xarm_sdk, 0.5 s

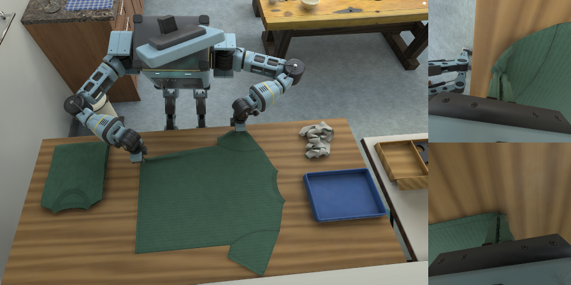R 506 -163 28, -1 1 -100, -99 -11 0, 4. L 345 325 49, -1 0 -100, 100 10 -1, 4. Base. Camera 1046 200 1172, -49 0 -87, -1 100 1
right.set_servo_cartesian([506.3, -163.4, 28.2, 179.8, 0.8, -83.6])
right.set_gripper_position(32)
left.set_servo_cartesian([344.6, 324.6, 49.4, -179.6, 0.2, 95.6])
left.set_gripper_position(30)
base.move(0.0, 0.0, 0.0)

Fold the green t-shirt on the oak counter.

right.set_servo_cartesian([516.6, -161.8, 50.4, 178.8, 0.5, -83.6])
right.set_gripper_position(0)
left.set_servo_cartesian([374.4, 327.6, 108.1, -179.5, 0.1, 95.6])
left.set_gripper_position(44)
